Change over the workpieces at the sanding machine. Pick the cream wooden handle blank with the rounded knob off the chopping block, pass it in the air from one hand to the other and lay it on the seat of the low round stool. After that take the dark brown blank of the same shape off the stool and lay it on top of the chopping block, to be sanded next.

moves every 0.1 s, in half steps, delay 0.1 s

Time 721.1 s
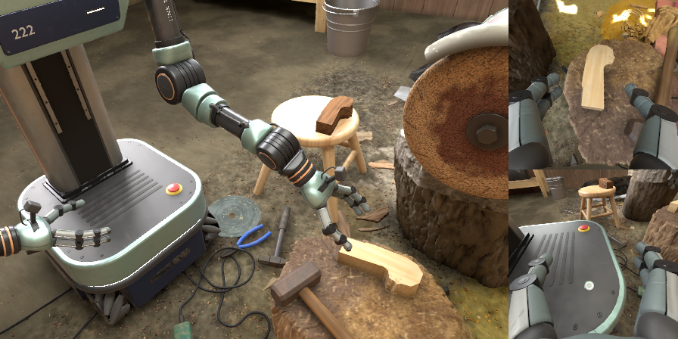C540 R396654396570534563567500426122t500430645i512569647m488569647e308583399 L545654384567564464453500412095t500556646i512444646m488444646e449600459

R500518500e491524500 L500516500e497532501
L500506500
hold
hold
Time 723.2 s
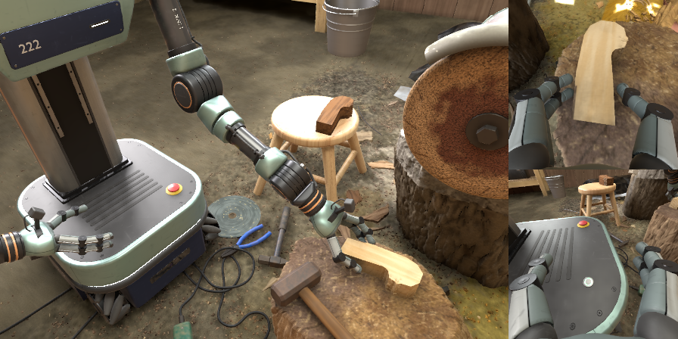C540 R396657396570534563567500426122t500430645i512569647m488569647e307589399 L551672381567564463452500412062t500543646i512464646m488464646e459603453

Lt500495500i500505500m500505500
Lt500495500i500505500m500505500
Lt500495500i500505500m500505500
Lt500495500i500505500m500505500
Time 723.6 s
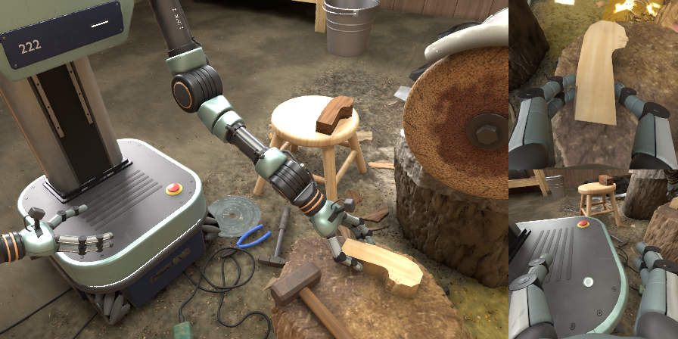C540 R396657396570534563567500426122t500430645i512569647m488569647e307589399 L551672381567564463452500412051t500537646i512469647m488469647e459603453

Lt500499500i500501500m500505500
Lt500494499i500503499m500503499
Lt500484496i500511497m500510497
Lt500475493i500517495m500517495
R499498502 Lt500474492i500519495m500519495
L499492502i500520495m500520495
L494468506
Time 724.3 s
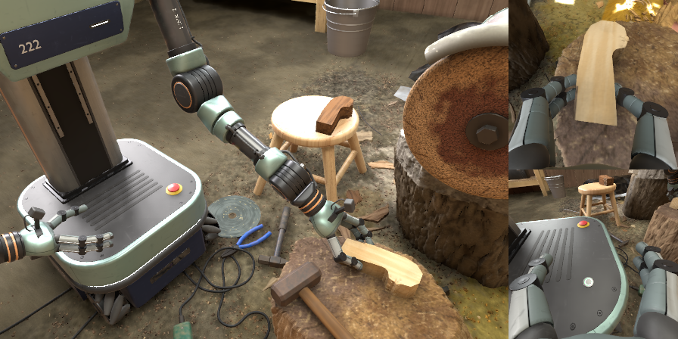C540 R396657396570534563567500426122t500430645i512569647m488569647e307589399 L551672381567564463452500412045t500534645i512471646m488471646e459603453

L486440513t500475493
L466428520498508499500
L448432528498518499500
L431444537498528499500
